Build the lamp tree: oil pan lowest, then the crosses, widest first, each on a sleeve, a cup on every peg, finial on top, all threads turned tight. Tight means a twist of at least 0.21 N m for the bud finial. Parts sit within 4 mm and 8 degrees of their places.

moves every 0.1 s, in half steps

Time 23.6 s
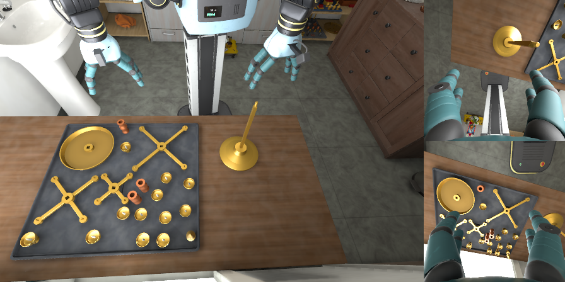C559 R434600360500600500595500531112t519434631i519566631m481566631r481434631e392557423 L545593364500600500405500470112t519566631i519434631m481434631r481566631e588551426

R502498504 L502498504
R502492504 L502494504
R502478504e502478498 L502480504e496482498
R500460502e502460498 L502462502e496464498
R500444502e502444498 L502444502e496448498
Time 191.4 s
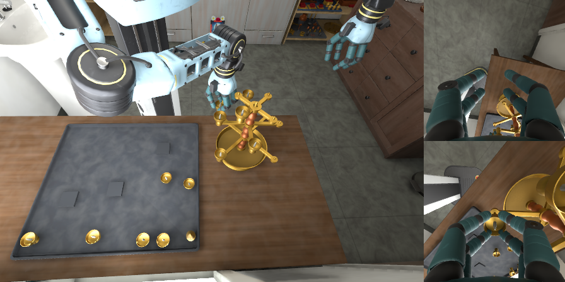C559 R511626366500600500574500433010t519487630i519514630m481515631r481488630e455559315 L606598393500600500525500403032t519524631i519476631m481476631r481524631e574529462

R498532502500500500500e503508506
R498526500
R496522500t499506498i501487494m501488495r501512495
R496516500
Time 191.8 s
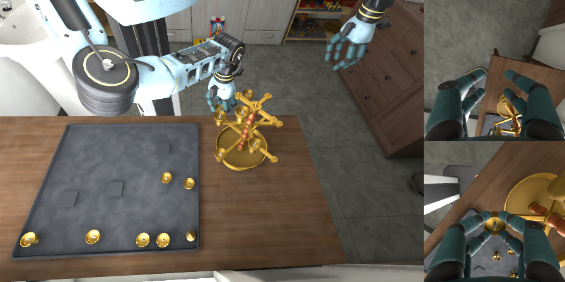C559 R511631366499600500574500433010t519487630i519514630m481514631r481488630e456560316 L606598393500600500525500403032t519524631i519476631m481476631r481524631e574529462

R496512500
hold
hold
Ri501488495m501488496r501512495
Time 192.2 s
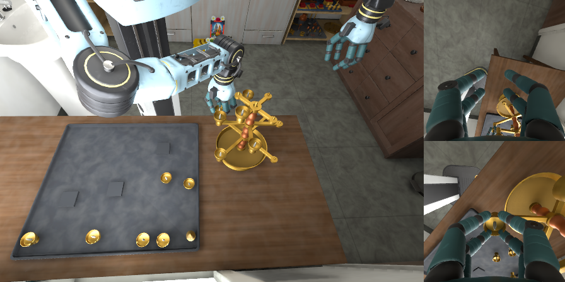C559 R511632366499600500574500433010t519487630i519513630m481514630r481488631e456561316 L606598393500600500525500403032t519524631i519476631m481476631r481524631e574529462

hold
hold
Rt500503499i501494498m501494498r501506498
R498496500t501500500i500499500m500500499r500499500
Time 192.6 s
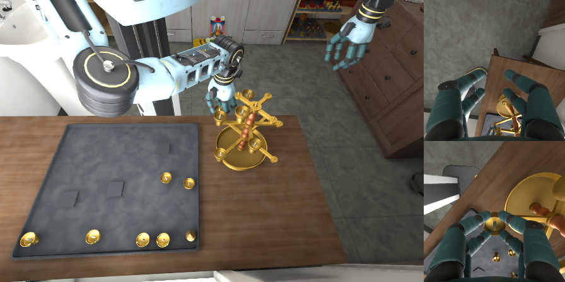C559 R511632366500600500574500433011t519487630i519514630m481515631r481487631e456561316 L606598393500600500525500403032t519524631i519476631m481476631r481524631e574529462

Rt500498500i500502500m500502500r500498500
R498492500t500496500i500504500m500504500r500496500
R496490502t499489500i500511500m500511500r500489500
R496484502t499484500i500517500m500515500r500483499
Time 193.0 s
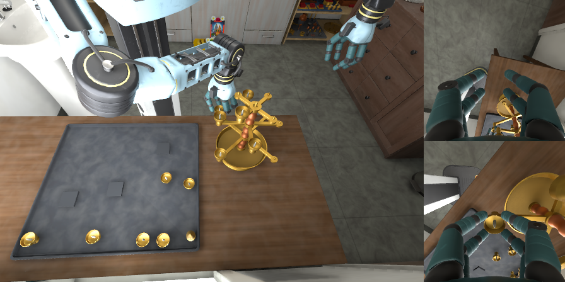C559 R511631366500600500574500433027t519479631i519521631m481522631r481479631e456560316 L606598393500600500525500403032t519524631i519476631m481476631r481524631e574529462

R496474500t500489500i500512500m500510500r500487500
R494464501i500505500r500494500
R480456514
R461452523
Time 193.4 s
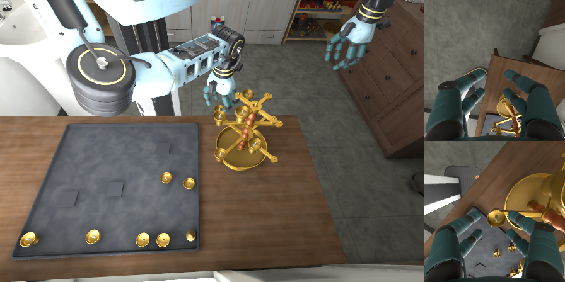C559 R509625367500600500574500433043t519471631i519530631m481529631r481470631e455559315 L606598393500600500525500403032t519524631i519476631m481476631r481524631e574529462

R441446519
R427444501
R420446464e435466452
R416452425
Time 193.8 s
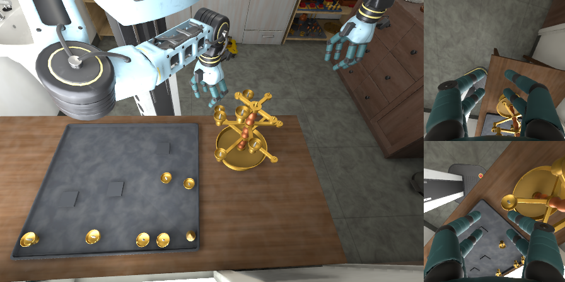C559 R499617366500600500574500433043t519470631i519529631m481529631r481470631e450556310 L606598393500600500525500403032t519524631i519476631m481476631r481524631e574529462

R417466389
R420480361
R422498347
R423514342
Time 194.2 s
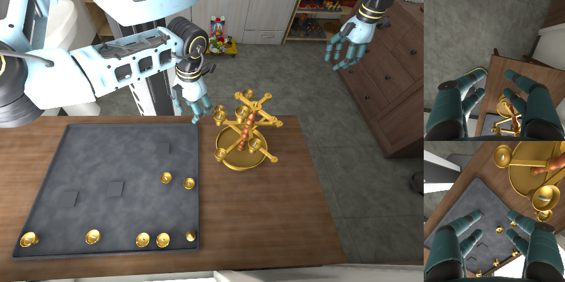C559 R487614344500600500574500433043t519470631i519529631m481529631r481470631e428549301 L606598393500600500525500403032t519524631i519476631m481476631r481524631e574530462

R418532345e351466496
R414546348
R407556354
R400562361
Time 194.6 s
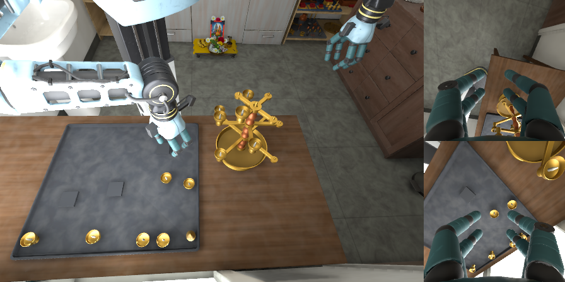C559 R474621320500600501574501433043t519470631i519529631m481529631r481470631e405545302 L606598393500600500525500403032t519524631i519476631m481476631r481524631e574530462

R393568368
R386570373
R382568379
R377566382
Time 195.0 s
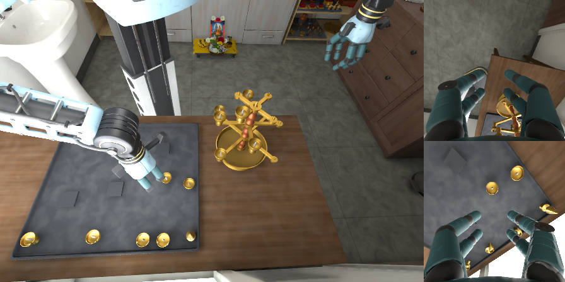C559 R456633300500600501574501433043t519470631i519529631m481529631r481470631e389543307 L606598393500600500525500403032t519524631i519476631m481476631r481524631e574530462

R375566386
R372566390498500500500
R372564392
R374564394
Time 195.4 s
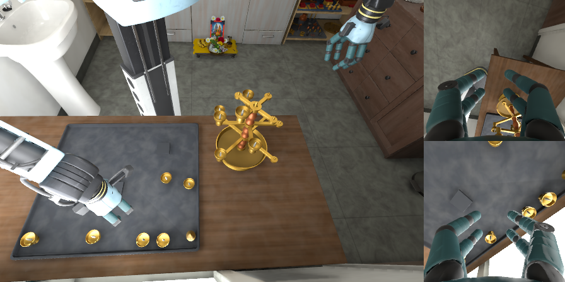C559 R436644282500600501574501433043t519470631i519529631m481529631r481470631e383542311 L606598393500600500525500403032t519524631i519476631m481476631r481524631e574530462

R383560405
R397556417e515512492
R421550438
R445540455
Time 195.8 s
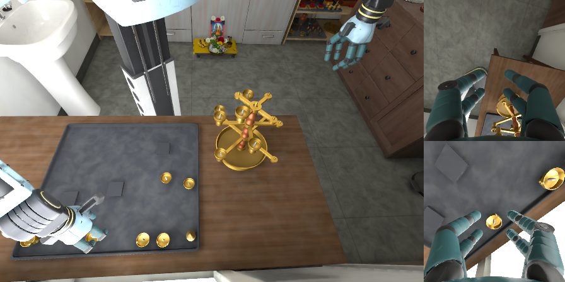C559 R421653269500600501574500433043t519470631i519529631m481529631r481470631e384544310 L606598393500600500525500403032t519524631i519476631m481476631r481524631e574530462

R469526474
hold
R494504497
hold
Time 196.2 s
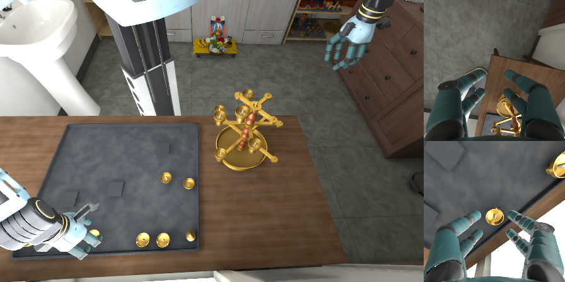C559 R418655266500600500574500433043t519470631i519529631m481529631r481470631e385546310 L606598393500600500525500403032t519524631i519476631m481476631r481524631e574530462

hold
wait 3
R502498504
hold
hold
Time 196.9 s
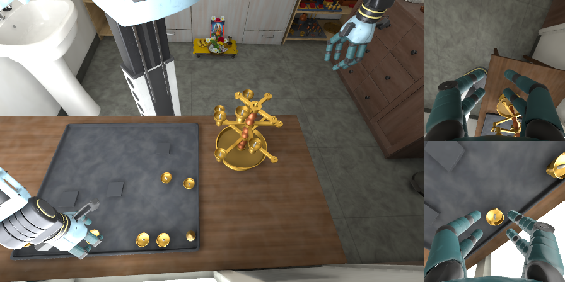C559 R418655267500600500574500433043t519470631i519529631m481529631r481470631e385546310 L606598393500600500525500403032t519524631i519476631m481476631r481524631e574530462

hold
R500514502t500504500i500496500m500495500r500505500
R502530502
R502538502t500504500i500496500r500505500
R502536502t500504500i500496500m500495500r500505500
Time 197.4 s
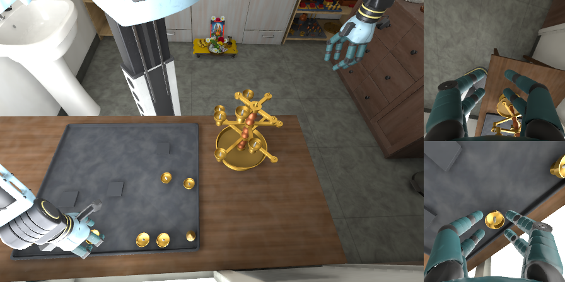C559 R418658267500600500574500433037t519474631i519527631m481526631r481474631e387548309 L606598393500600500525500403032t519524631i519476631m481476631r481524631e574530462

R500528502t500504500i500496500m500495500r500505500
R498522502t500504500i500496500m500495500r500505500
Rt500504500i500496500m500495500r500505500
Rt500504500i500496500m500495500r500505500
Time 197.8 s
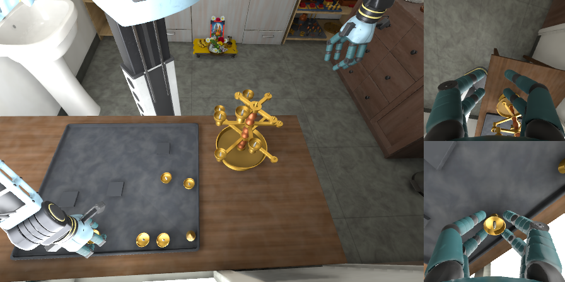C559 R418663267500600500574500433026t519479631i519522631m481520631r481480631e390550308 L606598393500600500525500403032t519524631i519476631m481476631r481524631e574530462

R500502502t500504500i500496500m500495500r500505500
Rt500504500i500496500m500495500r500505500
Rt500501500i500496500m500498500r500505500
Rt500498500i500496500m500501500r500505500
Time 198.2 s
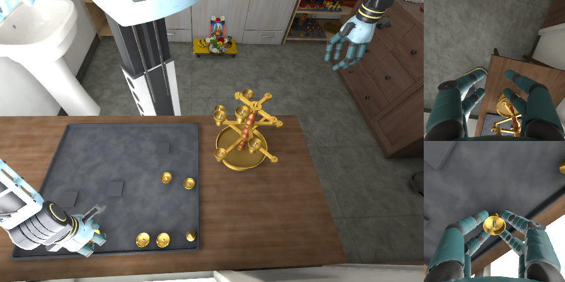C559 R418664267500600500574500433019t519483631i519518631m481516631r481485631e390551308 L606598393500600500525500403032t519524631i519476631m481476631r481524631e574530462

Rt500501500i500498500m500497499r500502499
Rt500506499i500494498m500491497r500506497
R500498502t500509497i500488495m500486495r500512494
R500492502t500509497i500487495m500486495r500513494
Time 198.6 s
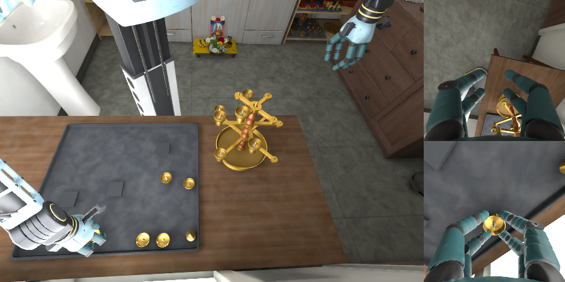C559 R419664267500600500574500433015t519484630i519515630m481513630r481488630e390551308 L606598393500600500525500403032t519524631i519476631m481476631r481524631e574530462

R500484502m500488495r500512495
R500472502r500511496
R502462504t499506498
R511454509
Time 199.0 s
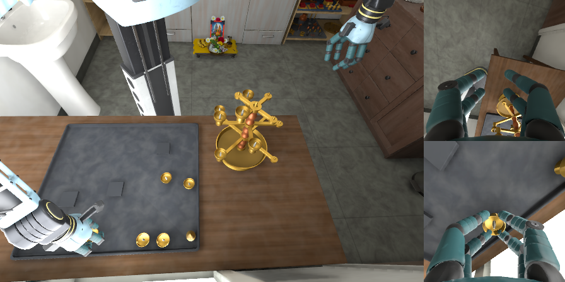C559 R419660267500600500574500433013t519485630i519514630m481513630r481488630e388548309 L606598393500600500525500403032t519524631i519476631m481476631r481524631e574530462

R524448517
R548440534
R573430549
R595422566
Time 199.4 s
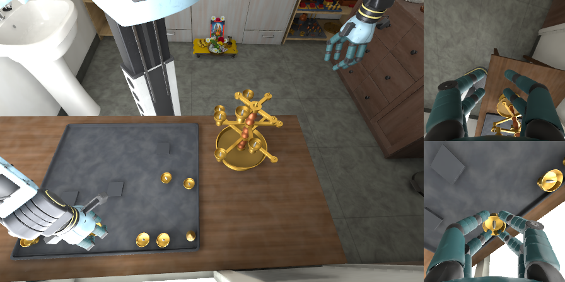C559 R425651271500600500574500433013t519485630i519514630m481513630r481488630e384544310 L606598393500600500525500403032t519524631i519476631m481476631r481524631e574530462

R610416576
R619414583
R620414587
R622412589
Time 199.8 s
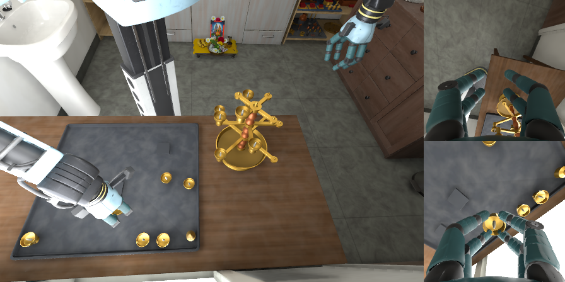C559 R443638283500600500574500433013t519485630i519514630m481513630r481488630e384542310 L606598393500600500525500403032t519524631i519476631m481476631r481524631e574530462

R622412591e546494473
R619412595
R615410599
R612410602
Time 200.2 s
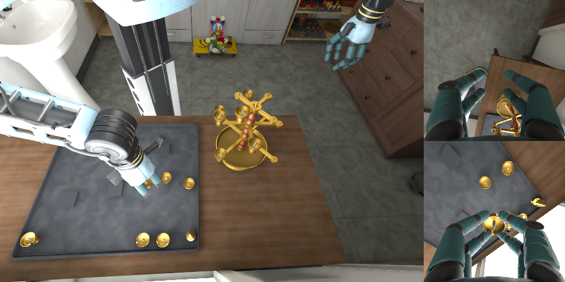C559 R462624298500600499574500433013t519485630i519514630m481513630r481488630e391541306 L606598393500600500525500403032t519524631i519476631m481476631r481524631e574530462

R608410604
R606412606
R606414610e612488471
R605416612
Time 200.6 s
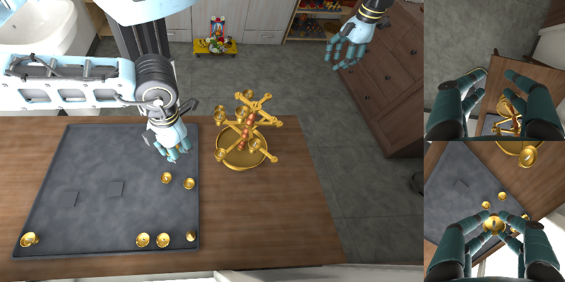C559 R480610314500600500574500433013t519485630i519514630m481513630r481488630e406541301 L606598393500600500525500403032t519524631i519476631m481476631r481524631e574530462

R603420613
R605424615
R607430616
R609434616
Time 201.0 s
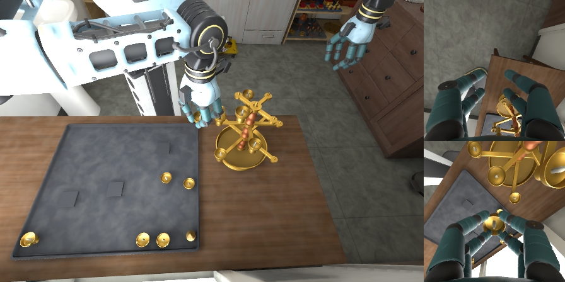C559 R497597332499600499574500433013t519485630i519514630m481513630r481488630e429538299 L606598393500600500525500403032t519524631i519476631m481476631r481524631e574530462

R607438614e650478540
R600446605e635478549
R592456592e617480552
R574472569e589488547
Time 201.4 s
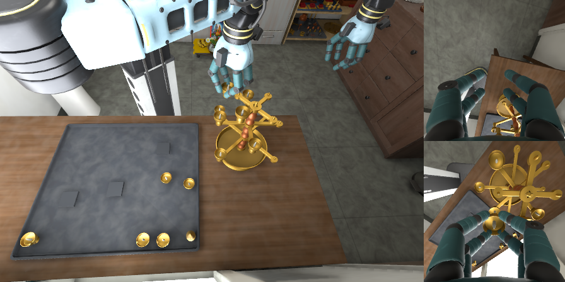C559 R514588349499600500574501433013t519485630i519514630m481513630r481488630e451535306 L606598393500600500525500403032t519524631i519476631m481476631r481524631e574529462

R559484547e564492538
R535492524
hold
hold
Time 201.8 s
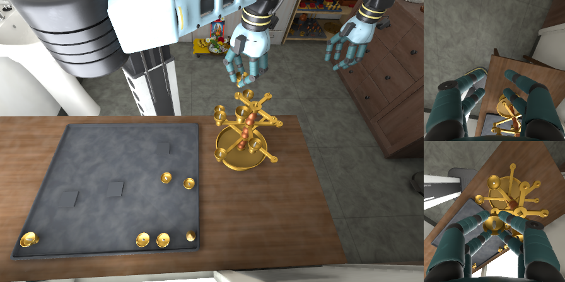C559 R522587355499600500574501433013t519485630i519514630m481513630r481488630e460534311 L606598393500600500525500403032t519524631i519476631m481476631r481524631e574529462

Rt499507497i501490496m501489495r501510496
R498500500500500498500
hold
R498502500
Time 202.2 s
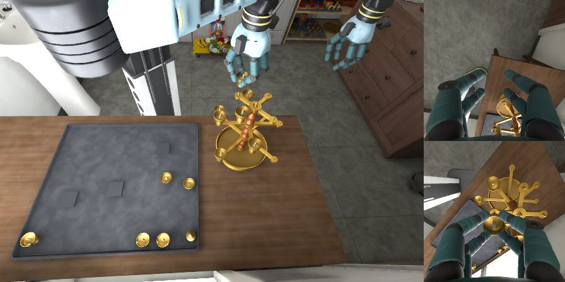C559 R523587355500600500574500433013t519485630i519514630m481513630r481488630e460534311 L606598393500600500525500403032t519524631i519476631m481476631r481524631e574529462

R496514498
R495528495500500498500
R493534495
R492532497
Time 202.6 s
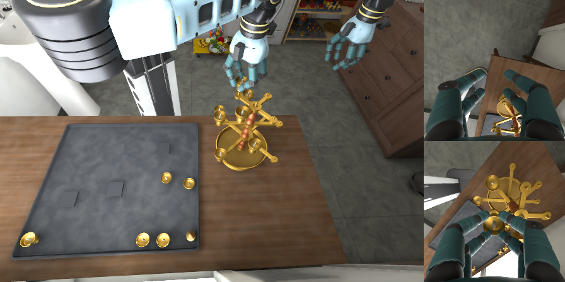C559 R522591355500600500574500433013t519485630i519514630m481513630r481488630e459536311 L606598393500600500525500403032t519524631i519476631m481476631r481524631e574529462

R496526500
R496522502
R496518502
R496512500
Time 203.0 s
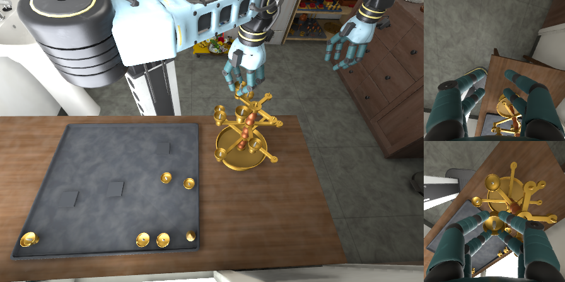C559 R522594355501600500574500433013t519485630i519514630m481513630r481488630e459538311 L606598393500600500525500403032t519524631i519476631m481476631r481524631e574529462

hold
R498502500
hold
hold
